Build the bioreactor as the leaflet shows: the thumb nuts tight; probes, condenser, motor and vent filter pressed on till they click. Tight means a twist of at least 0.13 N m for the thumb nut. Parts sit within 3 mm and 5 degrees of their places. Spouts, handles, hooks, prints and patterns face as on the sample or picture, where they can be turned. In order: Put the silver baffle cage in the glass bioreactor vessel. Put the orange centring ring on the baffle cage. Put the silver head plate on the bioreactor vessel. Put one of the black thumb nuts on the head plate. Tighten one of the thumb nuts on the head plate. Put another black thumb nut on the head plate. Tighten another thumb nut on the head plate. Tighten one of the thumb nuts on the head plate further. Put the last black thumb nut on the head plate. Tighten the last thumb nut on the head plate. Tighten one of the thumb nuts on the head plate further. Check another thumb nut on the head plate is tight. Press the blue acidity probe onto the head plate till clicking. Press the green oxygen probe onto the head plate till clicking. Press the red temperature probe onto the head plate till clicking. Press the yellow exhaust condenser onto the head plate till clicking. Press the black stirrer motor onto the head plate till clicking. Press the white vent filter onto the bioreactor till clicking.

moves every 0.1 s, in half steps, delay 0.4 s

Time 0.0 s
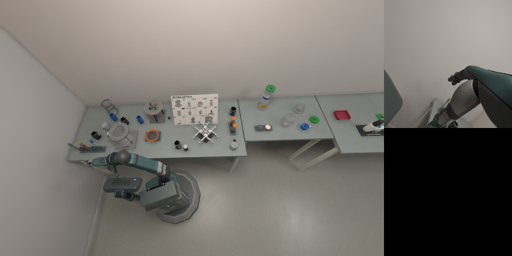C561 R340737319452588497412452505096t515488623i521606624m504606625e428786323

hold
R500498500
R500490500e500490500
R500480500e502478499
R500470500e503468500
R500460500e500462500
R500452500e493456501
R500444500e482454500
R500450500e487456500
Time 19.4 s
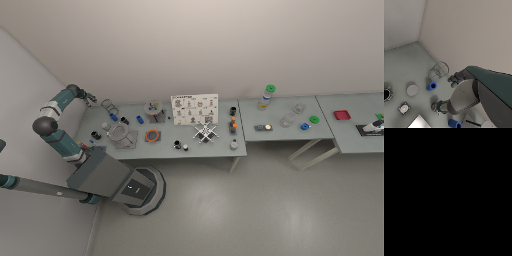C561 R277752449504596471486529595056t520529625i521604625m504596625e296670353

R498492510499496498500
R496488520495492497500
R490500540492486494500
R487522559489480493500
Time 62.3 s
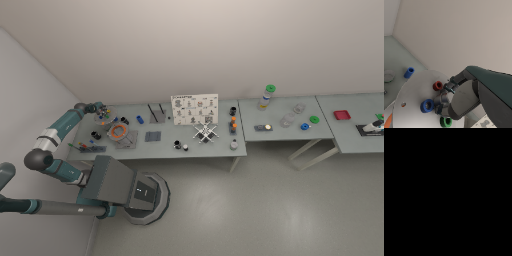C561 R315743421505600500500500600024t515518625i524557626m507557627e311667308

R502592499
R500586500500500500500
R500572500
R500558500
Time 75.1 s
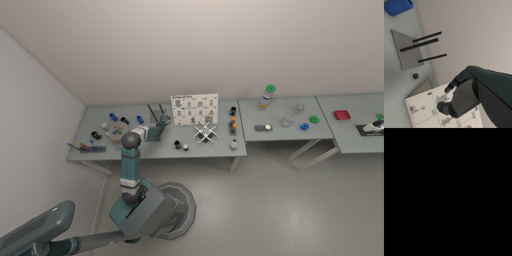C561 R424802440545581537467477591016t515525624i515568625m506544574e403694343

R464568557491482487500
R474558538494486490500
R486542520496492493500
R495522507497496497500
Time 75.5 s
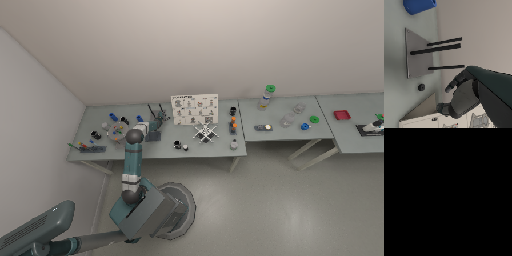C561 R415815458549579537450491586018t515524624i515570625m506544574e400709355

hold
hold
hold
R504514505
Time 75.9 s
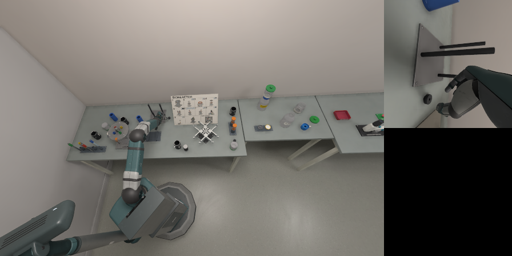C561 R410827467552577538441500581018t515524624i515570625m506544574e398723362

R511530509500502500500
R518542511
R519544513500502500500
R516540513502502499500
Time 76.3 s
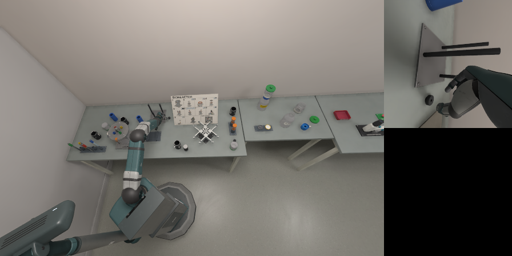C561 R410828467552577538441500581018t515524624i515570625m506544574e397724362

R511532509
R507518505
hold
hold
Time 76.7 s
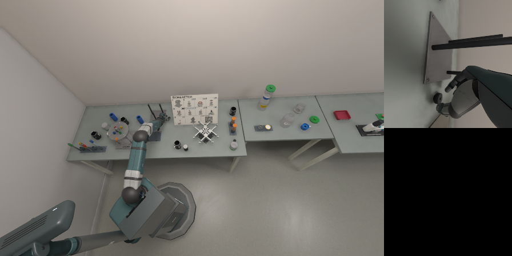C561 R413836469552577537442501581018t515524624i515570625m506544574e399732365

hold
Rt500505500i500496500
hold
hold
Rt500504500i500496500
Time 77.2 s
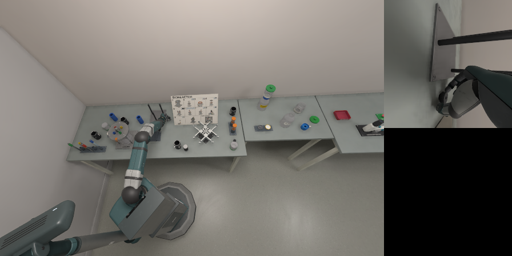C561 R415840470553576537442500582018t515524624i515570625m506544574e400737366

Ri500496500
Rt500499500i499500500
Rt501505499i501495499m500500499
Rt501511497i501489497m500500497
Rt501516495i502486495
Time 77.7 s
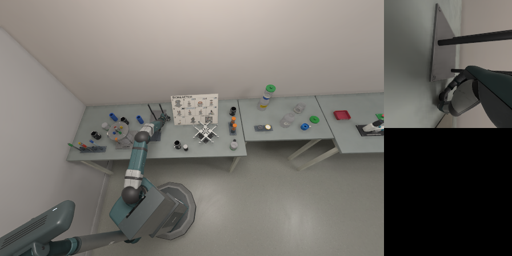C561 R415840470553576537442500582011t515529624i515566626m506544574e400737366

Rm500500497
Rt501516496i502486496m500500497
Rt502515496m500500497
Rm500500497
Rm500500497
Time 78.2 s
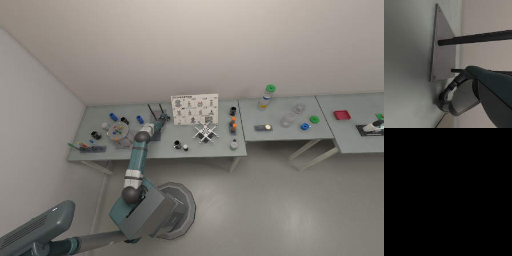C561 R415840470553576537442500582010t515530624i515564625m506544572e400737366

hold
R500488500m500500497
R500470500
R500446500m500500497
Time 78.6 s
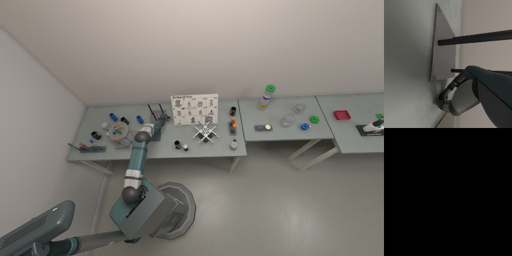C561 R414840470553576537442500582009t515531624i515564625m506544568e400737366

R500426500
R499410498
R496398498
R495392497
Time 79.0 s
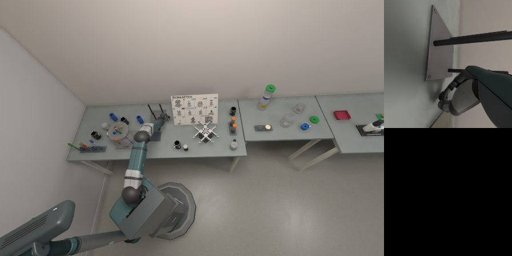C561 R414837470553576537442500582009t515531624i515564625m507544565e400734365

R492390494
R489390493498500501500
R488390492498498501500
R484390490500498500500
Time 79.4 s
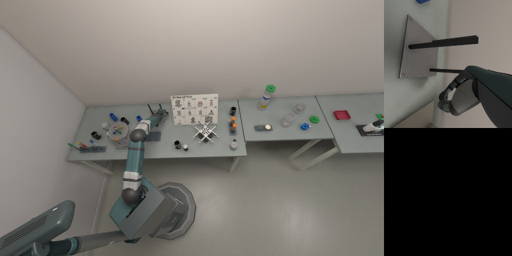C561 R414819470553576537442500582009t515531624i515564625m507544563e399721361

R481392487500498500500
R477394485500496500500
R473396484500496500500
R467396480500496500500
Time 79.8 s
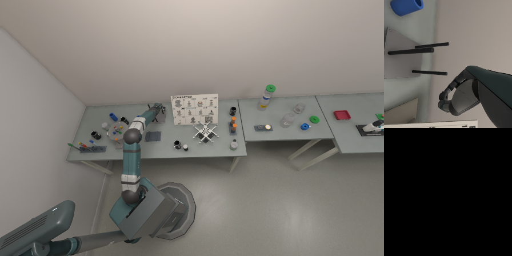C561 R412796469552577537442500581009t515531624i515564625m507544563e397706353

R462400477500494500500
R454406471500492500500
R447410466498492501500
R439416463498490501500
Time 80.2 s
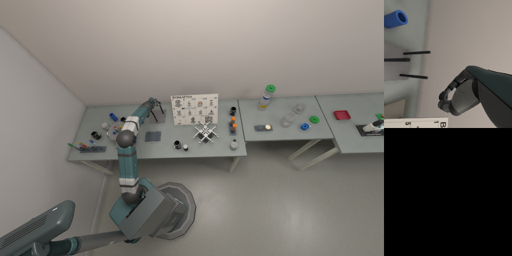C561 R406771465551576539439500579009t515531624i515564625m507544563e395694344

R431426459500488500500
R423440453500486500500
R416452448498486501500
R411468445498484501500
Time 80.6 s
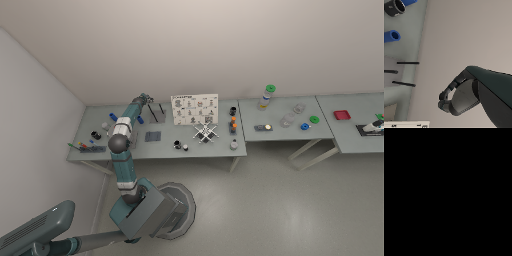C561 R396751459549577542435500576009t515531624i515564625m507544563e392684333

R408482445500482500500
R405494445500482500500
R404506443498482501500
R404518443498482501500
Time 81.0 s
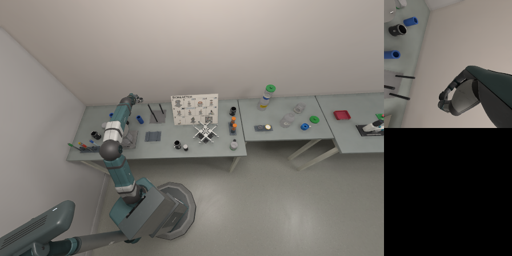C561 R379739449544577547428500569009t515531624i515564625m507544563e388677322

R405526445500480500500
R408534445500480500500
R411542445498482501500
R412546446498482501500
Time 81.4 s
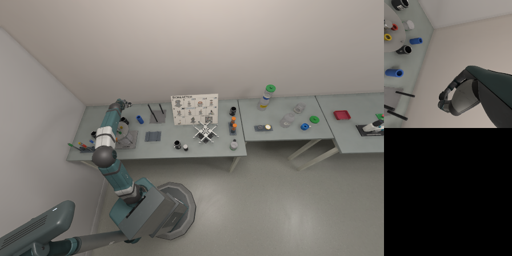C561 R360738437538576552419500559009t515531624i515564625m507544563e385673313

R413550448500482500500
R414556450500482500500
R414562450500482500500
R419566451498482501500
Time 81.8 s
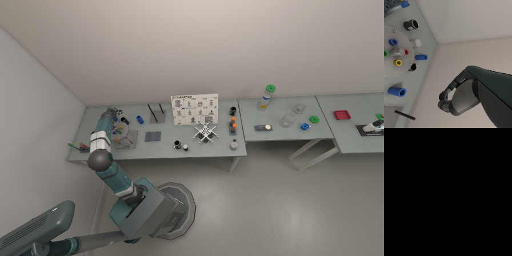C561 R341746425530576557412500547009t515531624i515564625m507544563e382672308

R421568451498482501500
R426572453500484500500
R430578455500484500500
R436578460500486500500
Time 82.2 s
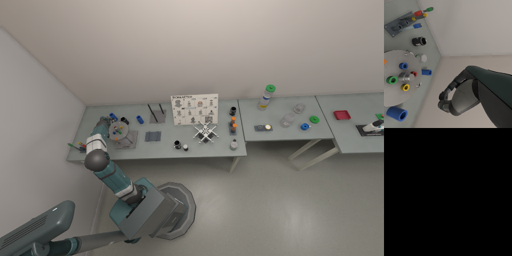C561 R324758415523576561406500535009t515531624i515564625m507544563e378673308

R446576467500488500500
R462568477500492500500
R481552487
R492532494
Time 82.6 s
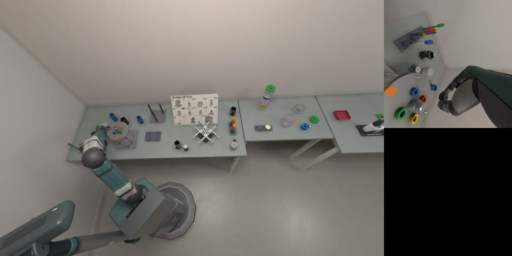C561 R310772407516576562403500525009t515531624i515564625m507544563e371676312

hold
R499504498
R499500498500500500500
hold
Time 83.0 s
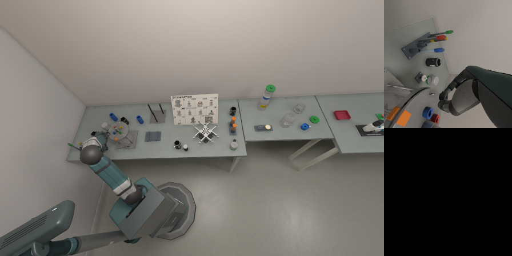C561 R302787402512576563402500519009t515531624i515564625m507544563e363680318

hold
R500504500
R503512500
R503516500
R500516500
R500516500
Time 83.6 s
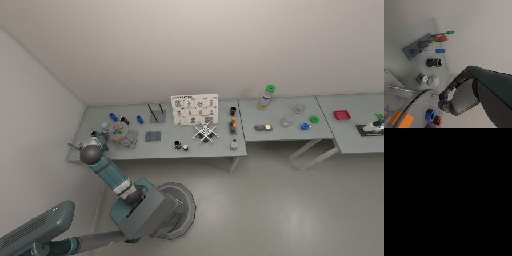C561 R302788402512577563402500519009t515531624i515564625m507544563e363681319

R500516500
hold
hold
hold
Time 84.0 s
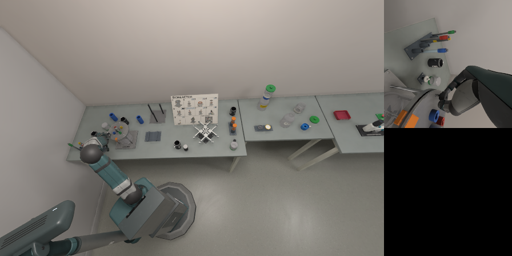C561 R302790402512576563402500519009t515531624i515564625m507544563e362682320

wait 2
Rt501507498i501493498
Rt501500500i500499500
Rt500498500i500502500
Rt500496500i500504500
Rt500489500i500510500m500500502
Rt500488500i500512500m500500506
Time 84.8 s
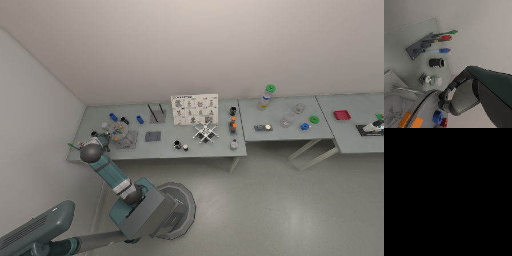C561 R302792402512576563402500519009t515531624i515564625m507544563e361683321

Rt500492500i500507500m500499507
Rm500499507
Rm500500505
hold
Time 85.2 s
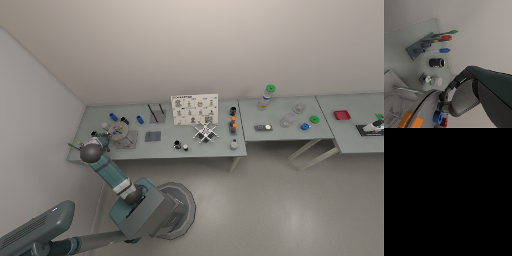C561 R302792402512576563402500519014t515527624i515568625m507544563e361683321

Rm500501502
hold
R498498501495500497500
R497494503485502492500
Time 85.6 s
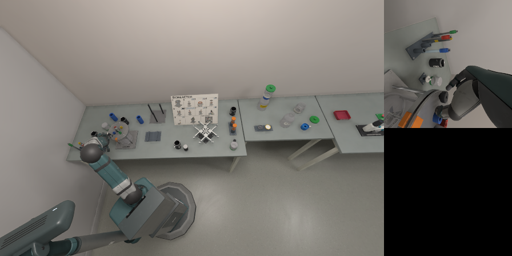C561 R302792402512576563402500519027t515518624i515577625m507543571e361683321

R497490503477502485500
R495486504470504481500
R495486504466504479500
R495486504466504479500
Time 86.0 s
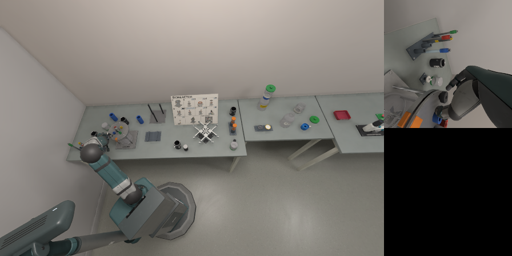C561 R302792402514578561402502519028t515517624i515577625m507544574e361683321

R497488503468504478500
R497488503468504478500
R496490501468506478500
R496492501468506478500
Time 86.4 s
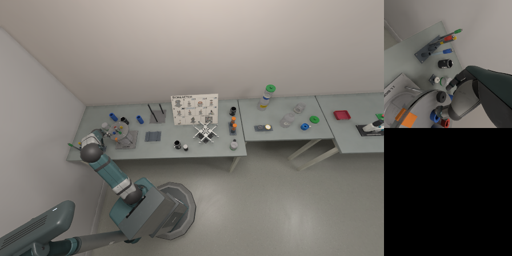C561 R302790402527586543404520519028t515517624i515577625m507544574e360684322

R496490495470504478500
R498484489475502480500
R508492482483502486500
R524512482492504494500
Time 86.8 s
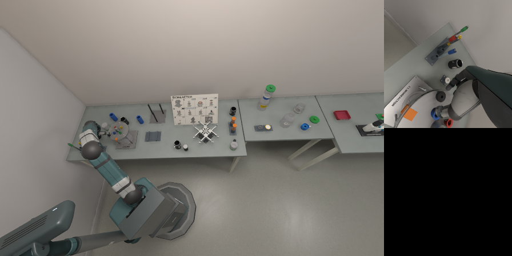C561 R301787402542588521409540516028t515517624i515577625m507544574e356689327

R529518509499506498500
R520510557500510500500
R500498552500506500500
R485490495500496500500i499494500
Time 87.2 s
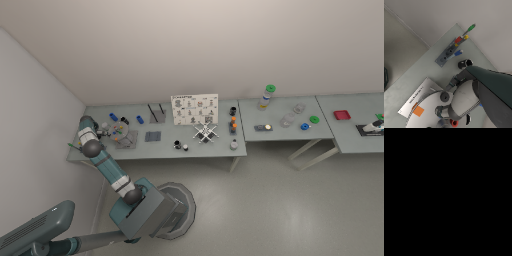C561 R302785399552585507415552510028t515517624i515576625m507544574e352695331

R484488451500490500500i500497500
R504504452
R521518503500504500500
R521512561500510500500
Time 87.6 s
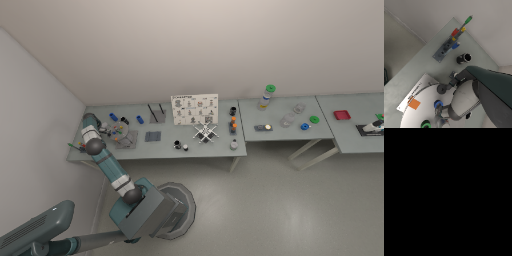C561 R304787405553585504416552513028t515517624i515578625m507544574e352699335

R502496551i499499500
R485488495500496500500i498494500
R484486453500492500500i499496500
R505504454i500498500
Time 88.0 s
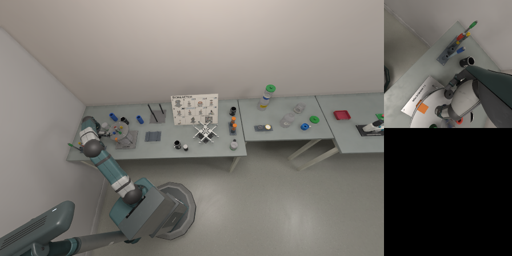C561 R305787399553585505415552511028t515517624i516577625m507544574e353695332

R521520503500504500500
R521512561500510500500
R502496551500506500500i499499500
R485488495499496498500i499494499
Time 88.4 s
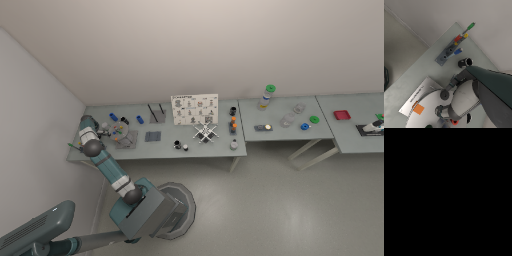C561 R303786400553585506415552510028t515517624i515576626m507544574e352696332

R484488451500492500500i500496499
R505506454i501498500
R521518503500504500500
R521510561500510500500i500501500
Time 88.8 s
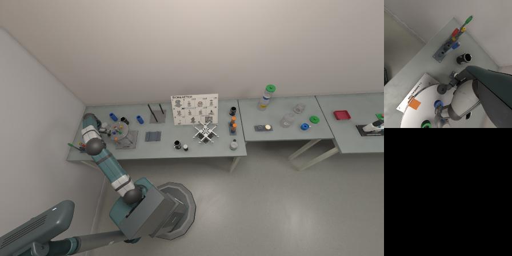C561 R304787405553585504416552513028t515517624i515578626m507544574e352699335

R500496552500506500500
R486488496499496498500i498494500
R485488452500490500500
R505506454
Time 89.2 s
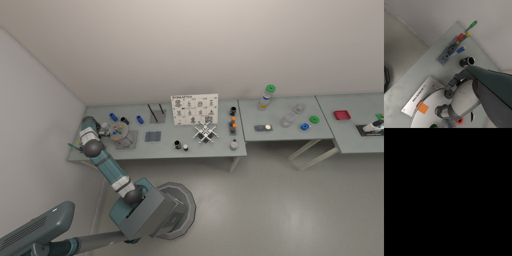C561 R305787400553585505416552512029t515517624i517579626m507544574e353695332

R521518503500504500500
R521510561500510500500
R512502572500510500500i499499500
R513506549
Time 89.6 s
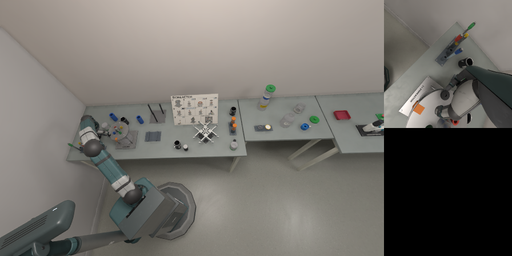C561 R303786398553585506415552510028t515517624i515576626m507544574e352696332

hold
hold
hold
hold
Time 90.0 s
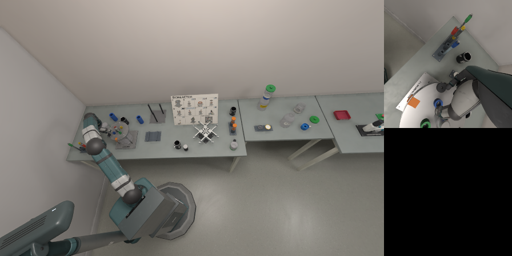C561 R306788407553585503416552514028t515517624i515577626m507544574e352700336

hold
R500500500
hold
hold
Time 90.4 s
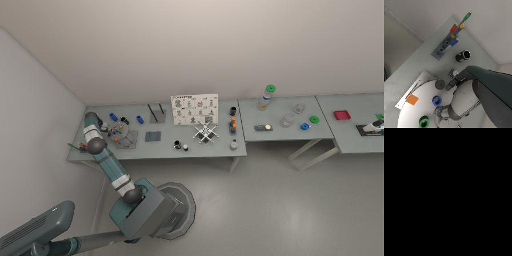C561 R306788408553585503416552515028t515517624i515576626m507544574e352701337

hold
R500500500
R496498495
R481488466500494500500
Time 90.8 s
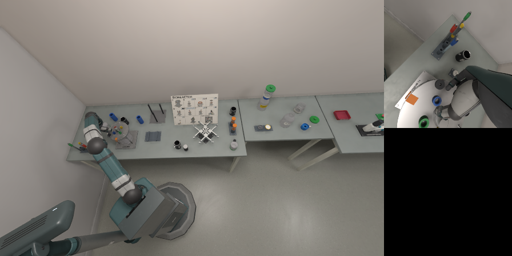C561 R306788408553585503416552514028t515517624i515576626m507544574e352701337

R469482437500488500500
R487496442
R516516476500500500500
R525516532500508500500
R513502565500510500500
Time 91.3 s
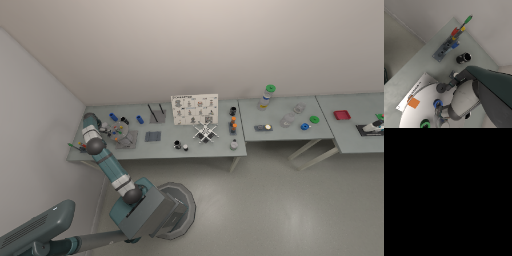C561 R305787406553585504416552513028t515517624i515576626m507544574e352699336

R492492528499502498500
R481486469499492498500i499494499
R491494447
R516514473
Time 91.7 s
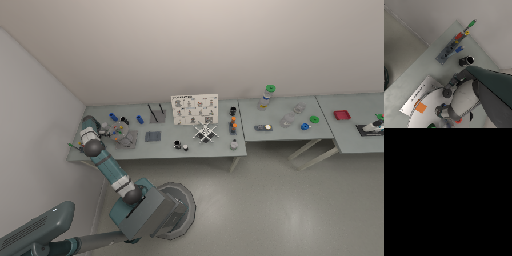C561 R305788402553585505415552513030t515517624i516582626m507544574e352696333

R523518533500506500500i500501500
R512502569500510500500
R493492532500504500500i498498500
R482486470500494500500i499495500
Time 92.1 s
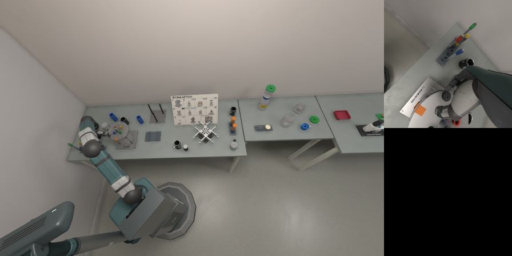C561 R304787398553584506415552510027t515517624i515575625m507544574e352696332

R493494446
R515514471i500499500
R524518534499506498500
R513504568499510498500
